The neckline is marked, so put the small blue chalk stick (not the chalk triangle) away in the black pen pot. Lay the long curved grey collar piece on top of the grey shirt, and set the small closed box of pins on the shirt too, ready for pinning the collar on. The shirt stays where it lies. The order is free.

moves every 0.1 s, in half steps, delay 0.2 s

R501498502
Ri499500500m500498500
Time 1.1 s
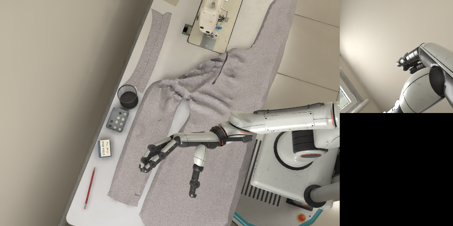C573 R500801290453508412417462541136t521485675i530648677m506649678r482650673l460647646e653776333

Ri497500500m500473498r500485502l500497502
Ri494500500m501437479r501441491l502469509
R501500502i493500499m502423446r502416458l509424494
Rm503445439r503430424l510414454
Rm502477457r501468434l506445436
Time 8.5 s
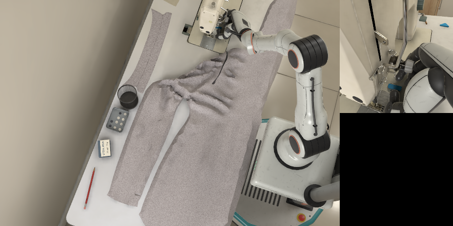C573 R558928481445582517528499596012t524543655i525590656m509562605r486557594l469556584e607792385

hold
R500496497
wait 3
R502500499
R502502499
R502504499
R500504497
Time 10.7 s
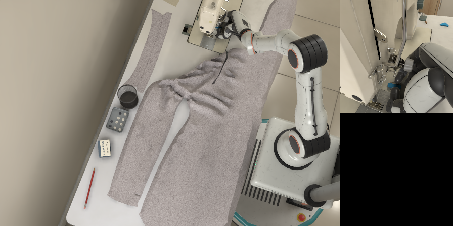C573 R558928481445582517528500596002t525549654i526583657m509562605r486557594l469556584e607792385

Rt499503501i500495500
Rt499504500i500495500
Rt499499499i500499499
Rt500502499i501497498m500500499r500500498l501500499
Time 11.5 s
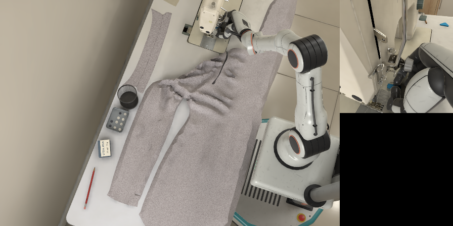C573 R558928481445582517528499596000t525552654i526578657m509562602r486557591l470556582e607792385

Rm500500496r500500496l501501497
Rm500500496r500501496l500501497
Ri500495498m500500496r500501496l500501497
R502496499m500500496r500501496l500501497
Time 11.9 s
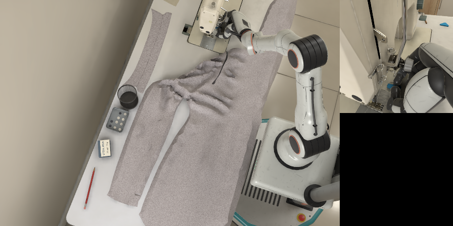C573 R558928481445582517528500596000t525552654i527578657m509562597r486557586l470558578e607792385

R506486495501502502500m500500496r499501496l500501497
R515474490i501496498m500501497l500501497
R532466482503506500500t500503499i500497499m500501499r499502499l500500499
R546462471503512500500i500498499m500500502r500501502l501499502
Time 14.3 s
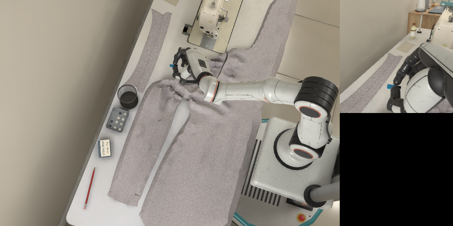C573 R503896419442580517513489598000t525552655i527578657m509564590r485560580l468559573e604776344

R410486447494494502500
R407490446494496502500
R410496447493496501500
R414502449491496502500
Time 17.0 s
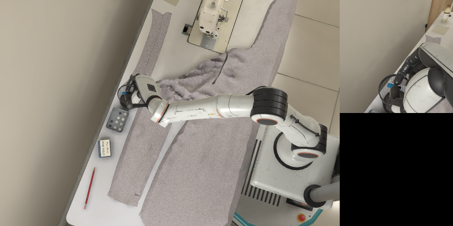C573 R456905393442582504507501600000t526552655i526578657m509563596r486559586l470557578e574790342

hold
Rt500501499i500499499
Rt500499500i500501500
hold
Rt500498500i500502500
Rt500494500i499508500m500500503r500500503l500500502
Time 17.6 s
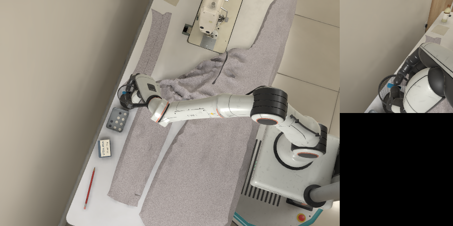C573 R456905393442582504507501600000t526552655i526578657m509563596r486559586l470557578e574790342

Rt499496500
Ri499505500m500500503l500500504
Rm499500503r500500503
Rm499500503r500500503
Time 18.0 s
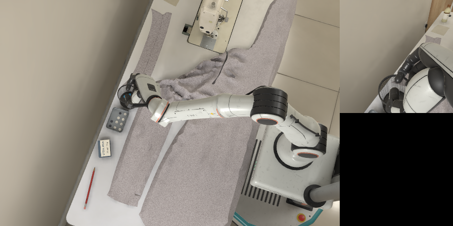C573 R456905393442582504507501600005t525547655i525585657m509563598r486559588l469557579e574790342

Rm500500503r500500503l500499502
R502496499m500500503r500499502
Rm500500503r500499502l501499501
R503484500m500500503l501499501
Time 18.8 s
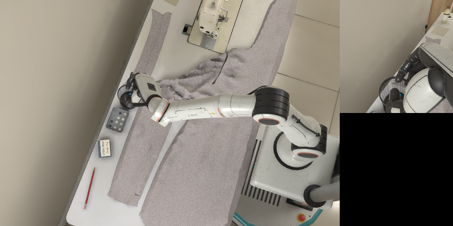C573 R456901393441581504507500600006t525547655i525587657m509562605r486557593l470555584e576789342

R501480502
hold
hold
hold
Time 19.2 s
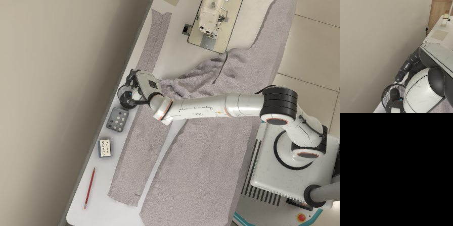C573 R456893393439579505507500600006t525547655i525587657m509562605r486557594l470555584e580786341

Rt500499502i500502503
Rt500488513i497516515
Rt499466522i496539521
Rt498449518i496553514
Rt498454507i500537504
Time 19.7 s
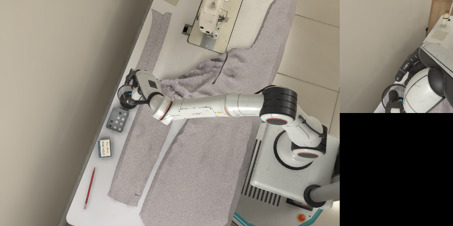C573 R456893393439579505507500600019t525540664i523598668m509562605r486557594l470555584e580786341

Rt498473499i501518498
Rt499488498i501507498
Rt499495499
Ri500503499
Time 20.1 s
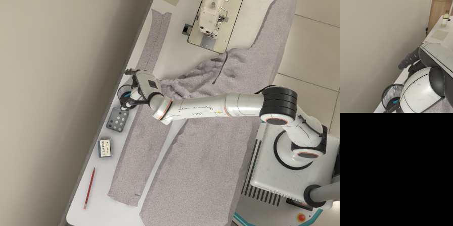C573 R456893393439579505507500600094t522488676i521644677m509562605r486557594l470555584e580786341

R497498487501498502500t500509501i500489501
R491500464501496502500t500513501i500483502
R483500441500494500500t500514501i500484501
R478500425500492500500t500511500i500489500
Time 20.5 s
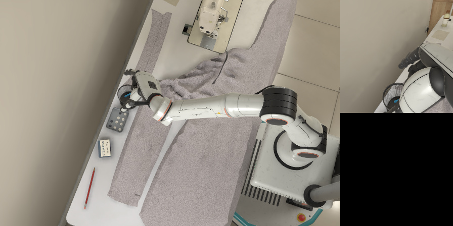C573 R455893391438578504506500600089t522490676i521640678m509562605r486557594l470555584e580786341

R475504415500490500500t500510500i500495500
R474512411498490501500t500505500i500496500
R472518409498490501500t500501500
R472526409499492498500t500504500i500493500m500500499r500500499l501500499
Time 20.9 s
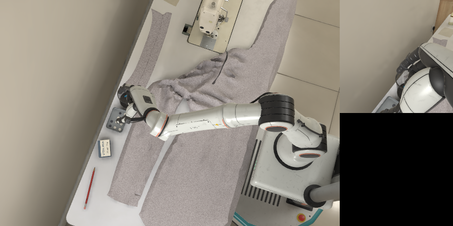C573 R450894374438579501500499600067t522505677i521627678m509562605r486557594l470555584e578787336

R473534413499492498500t500501500i500499500m500499500r500500501l501500500
R476542419500492497500t500501500i500501500
R479542430500492497500m500500501r500500501l500500501
R481540438499494498500
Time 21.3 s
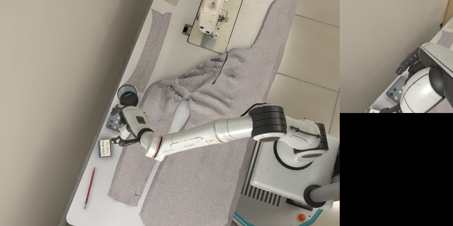C573 R444901354439579497495500600063t522508677i521622678m509562605r486557594l470555584e573791330

R484534449499496498500i500501500
R490526462499496498500
R494516477
R498504491
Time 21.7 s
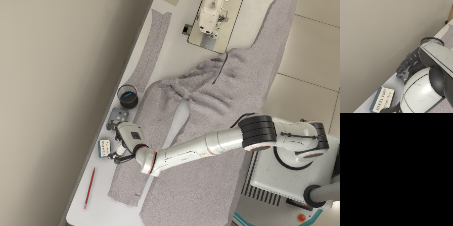C573 R440910341441581495491499600065t522507677i521625678m509562606r486557594l470555585e566797324

R502498499
hold
hold
hold
R492514499500498500500
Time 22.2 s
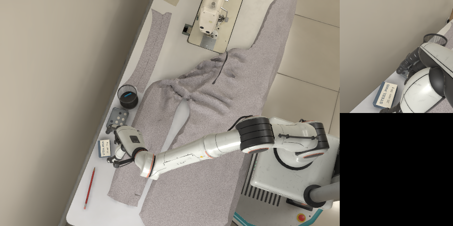C573 R439912339441581494491500600065t522507677i521625678m509562606r486557594l470555585e564798323

R480528498
R476538499
R480534498502498499500
R486532499500498497500
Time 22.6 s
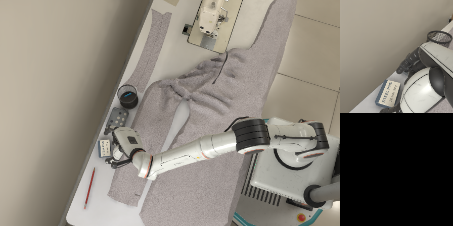C573 R436916339442581494490500599065t522507677i521625678m509562606r486557594l470555585e562801322

R490524500
R496512501
hold
R503496500
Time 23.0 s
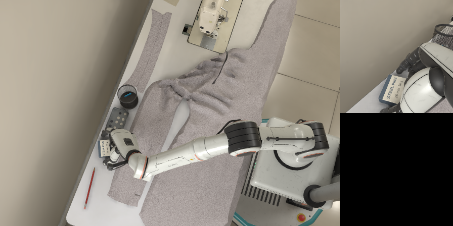C573 R433923338443582494489500599065t522507677i521625678m509562606r486557594l470555585e557807322

hold
Rt500502500i500497500
Rt500508500i500491500
Rt500511500i500488500
Rt499511500i500488500
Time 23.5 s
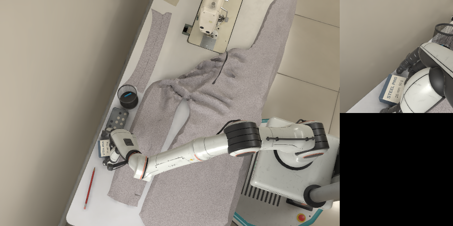C573 R433923338443582494489500599064t522508677i521625678m509562606r486557594l470555585e557808322

Rt499510500i500488500
Rt500510500i500495500
Rt500497500i500499500
Rt501504499i501493499m500500498r500500498l500500499
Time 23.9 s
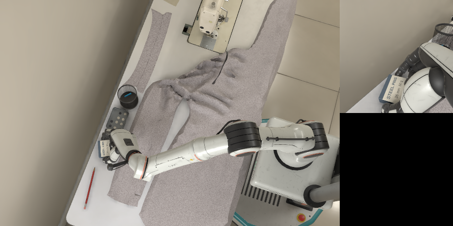C573 R433923338443582494489500599044t521520677i521610678m509562606r486557594l470555585e557808322

Rt501511498i502484498m500499495r500500496l501500496
Rt501520497i502480497r500500496l501501496
Ri502482497m500500495r500500496l501501496
Rt501522497i502479496m500500495r500500496l501501496
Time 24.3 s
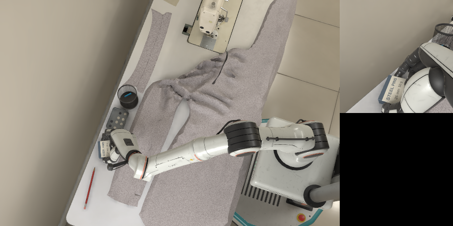C573 R433923338443582494489500599043t522520677i522607678m509562604r486557592l470555583e557808322

Rr500500496
Rm500500496r500501496l501501497
Rm500500496r500501496l500501497
R504494502
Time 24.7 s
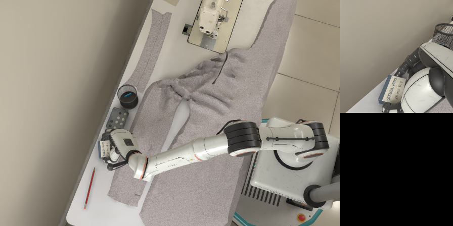C573 R433923338443582494489500599041t521521676i522607678m509561597r486557587l470556578e557808322

R513478497500500503500m500500496r500501496l500501497
R525460490498502504500
R543450480497504505500m500501497r499501497l500501498
R561450474497504505500
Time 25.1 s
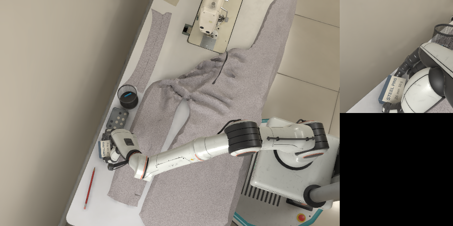C573 R434921338442581494489500599041t521521676i522607678m509562593r486558583l470558575e558806322

R581464463m500502498r499502499l500501499
R594482457497500500500
R601494454
R601496454500498497500t502522497r500502499
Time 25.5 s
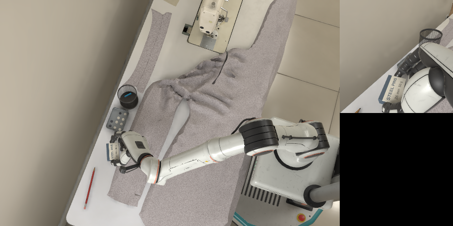C573 R446912332439579493491501600042t521521676i522607678m509563590r486559580l469559573e568795320

R603498452500496497500
R604498454497494497500
R604498454499494498500
R603498455499492498500
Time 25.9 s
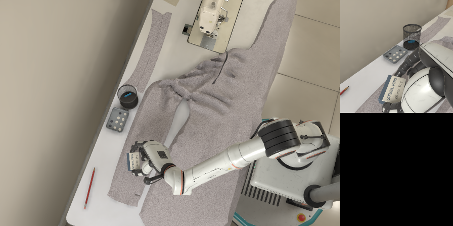C573 R467911322439579492490502599042t521521676i522607678m509564589r486561580l469559572e581787317

R601506454500492497500
R592514458500492497500
R575532465502492496500
R554544477503494495500
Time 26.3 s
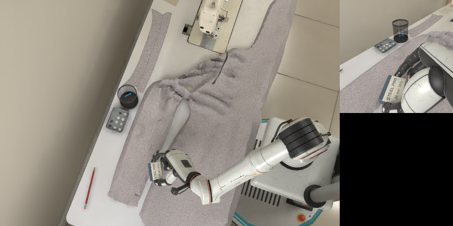C573 R489911312440579489485502599042t521521676i522607678m509564589r486561579l469559572e593781316

R533544486502496493500
R521534491502498493500
R510518497
hold
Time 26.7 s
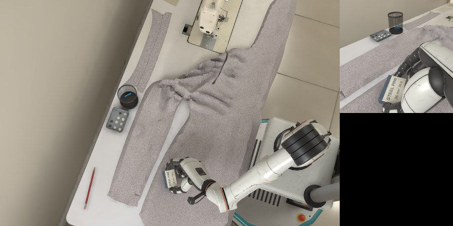C573 R502919306442581488481500598042t521521676i522607678m509564589r486561579l469559572e594782311

hold
hold
Rt501511499i501490499
Rt499500500i500499500
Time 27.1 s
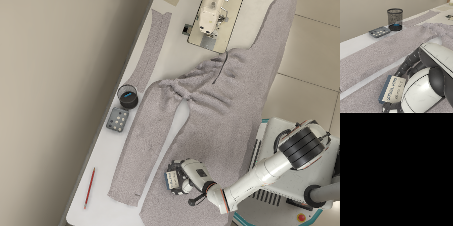C573 R503921305444582489480500598042t521521676i522607678m509564589r486561579l469559572e593782310

Rt500499500i500501500
Rt500498500i500501500
Rt500498500i500502500
Rt500498500i500502500
Rt500493500i500509500m500499506r500497504l501498504
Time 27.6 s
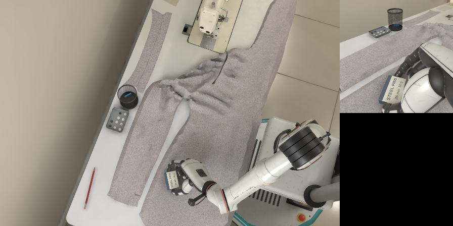C573 R503921305444582489480500598046t521519677i522609678m509564589r486561579l469559572e593782310

Rt501496500m500499508r500495505l500498504
Rm500499508r500499507l501497508
Rt500501500m500500509r500499505l500499505
Rm500500508l501500505
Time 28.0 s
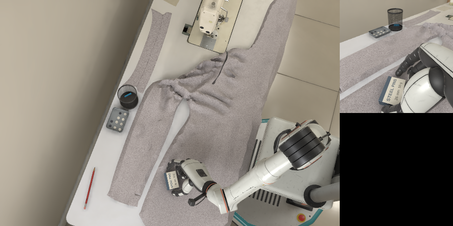C573 R503921305444582489480500598055t521514677i522617678m509563595r486557584l469557576e593782310

Rm500499506r500500503l500500502
R501488502498500501500r500500503l501500502
R501472502497500505500m500500501r500500503l500500502
R504460502495500507500r500500503l501500502
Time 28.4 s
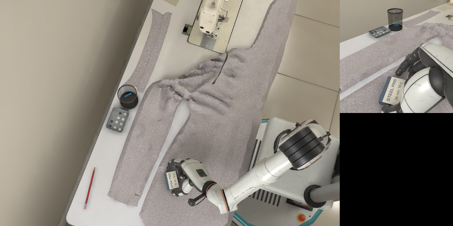C573 R503921305444582489480500598054t521515677i522618678m509562604r486557589l469556582e593782310

R504454502496500508500r500500503
R503462503495500507500m500500501l501499501
R501482502
hold
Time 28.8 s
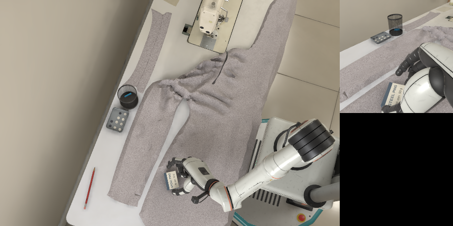C573 R503912305440579486480502598054t521515677i522618678m509562605r486557593l470556584e599779314

hold
hold
hold
R493490529500496500500t501503500i500497500
R486480558500492497500t501509500i500492500
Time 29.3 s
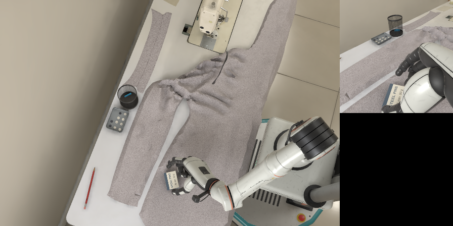C573 R503911305439578485480503598054t521515677i522618678m509562606r486557593l470555584e601778315

R480470583501490494500t500512500i500488500
R479466595502490496500t500511500i500488500
R478466603503490497500t500510500i500489500
R479468607507488496500t500508500i500495500
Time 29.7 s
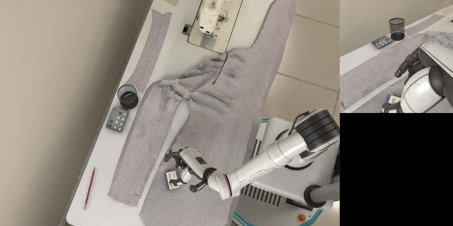C573 R500908315442580482475503597042t522522677i522610678m509562606r486557593l470555584e605776322

R480472612509488495500t500502500i500496500
R481476613511488494500t500498500i500499500
R486478612512488493500t500504499i500493499m500500498r500500499l500500499
R487480614515486493500t500502500i500499500m499500500r500500501l500500501
